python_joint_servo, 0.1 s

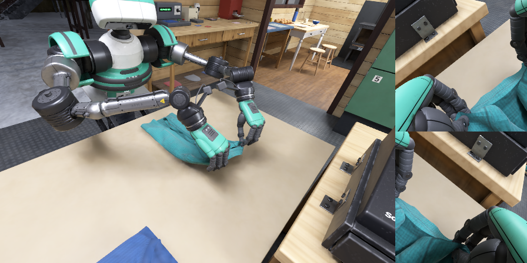R joints 97 28 -70 77 63 -69 40, 692 -62 902, -2 14 -99, 98 18 1, 0, tips 18 47 121, 24 59 126, 3 56 125, -13 52 122, -28 54 109. L joints 92 29 -61 78 59 -73 35, 693 86 901, -3 -14 -99, -98 18 0, 0, tips 17 -49 121, 22 -60 126, 4 -56 125, -12 -52 122, -28 -53 109. Torso joints 142. Base. Camera 924 -430 1331, -51 61 -61, 71 69 9
right.servo_j([1.698, 0.491, -1.226, 1.348, 1.094, -1.212, 0.696])
right.gripper.move(0.000)
right.move_thumb(0.018, 0.047, 0.121)
right.move_index(0.024, 0.059, 0.126)
right.move_middle(0.003, 0.056, 0.125)
right.move_ring(-0.013, 0.052, 0.122)
right.move_little(-0.028, 0.054, 0.109)
left.servo_j([1.602, 0.505, -1.073, 1.355, 1.034, -1.278, 0.618])
left.gripper.move(0.000)
left.move_thumb(0.017, -0.049, 0.121)
left.move_index(0.022, -0.060, 0.126)
left.move_middle(0.004, -0.056, 0.125)
left.move_ring(-0.012, -0.052, 0.122)
left.move_little(-0.028, -0.053, 0.109)
torso.move(0.142)
base.move(0.000, 0.000, 0.000)

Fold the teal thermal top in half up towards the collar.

right.servo_j([1.708, 0.486, -1.219, 1.340, 1.100, -1.223, 0.689])
right.move_thumb(0.019, 0.072, 0.106)
right.move_index(0.020, 0.039, 0.117)
right.move_middle(0.004, 0.048, 0.121)
right.move_ring(-0.013, 0.051, 0.122)
left.servo_j([1.610, 0.504, -1.066, 1.354, 1.036, -1.284, 0.615])
left.move_thumb(0.017, -0.054, 0.118)
left.move_index(0.021, -0.048, 0.122)
left.move_middle(0.004, -0.052, 0.123)
left.move_little(-0.028, -0.054, 0.109)
